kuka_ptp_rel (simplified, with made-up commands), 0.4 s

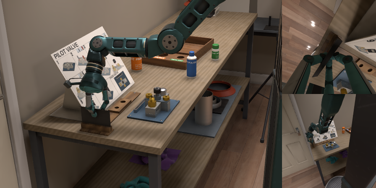R joints 2 32 57 40 -83 97, 570 48 925, 0 0 -100, -22 -98 0, 0, tips 0 -9 152, 5 3 151, -6 3 149. Torso joints 829. Base. Camera 125 1449 1636, 17 -90 -40, -98 -18 -3

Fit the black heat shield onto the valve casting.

PTP_REL {A1 0.00, A2 -0.45, A3 4.75, A4 -0.26, A5 -3.31, A6 2.72}
GRIP(25.1)
SET_middle({middle_x 0.7, middle_y -0.4, middle_z -1.4})
